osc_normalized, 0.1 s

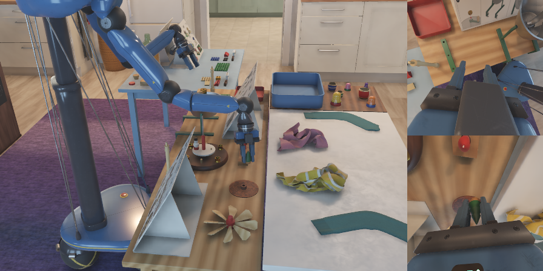R 480 -609 80, -8 -28 -96, 96 -27 0, 26. L 600 214 221, 26 -50 -82, -89 -46 0, 44. Base. Camera -277 -1901 999, 35 81 -47, 91 -42 -4

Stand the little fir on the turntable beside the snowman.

[0.001, 0.005, 0.053, -0.001, -0.004, -0.104, 0.61, 0.000, 0.000, 0.000, 0.000, 0.000, 0.000, 0.07, 0.000, 0.000, 0.000]
